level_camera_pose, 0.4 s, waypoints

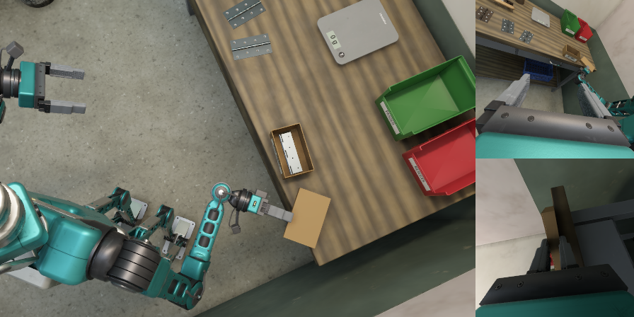R 144 1094 -4, 94 3 -34, -3 100 1, 21. L -379 835 293, 87 50 4, 23 -32 -92, 94. Camera 1106, 0 99 15, 100 0 0
R536774249594503466497600501021 L405709323587550504523468408094

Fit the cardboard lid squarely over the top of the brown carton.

R536770249594504465497600502020
